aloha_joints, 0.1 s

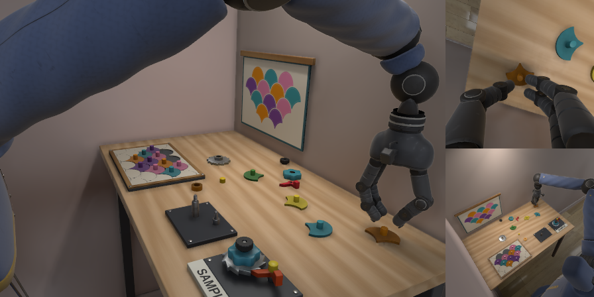R joints 131 42 -141 82 -74 31 19, 843 -513 52, 0 0 -100, -20 98 0, 19, tips 0 -21 177, 15 20 178, -15 20 178. Torso joints 413. Base. Camera 224 -878 395, 49 81 -32, 86 -51 2
[2.288, 0.740, -2.453, 1.426, -1.299, 0.547, 0.330, 0.12, 0.000, -0.021, 0.177, 0.015, 0.020, 0.178, -0.015, 0.020, 0.178, 0.413, 0.000, 0.000, 0.000]

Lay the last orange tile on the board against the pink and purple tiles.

[2.274, 0.747, -2.447, 1.434, -1.287, 0.532, 0.340, 0.12, 0.000, -0.022, 0.177, 0.015, 0.019, 0.178, -0.015, 0.020, 0.178, 0.413, 0.000, 0.000, 0.000]
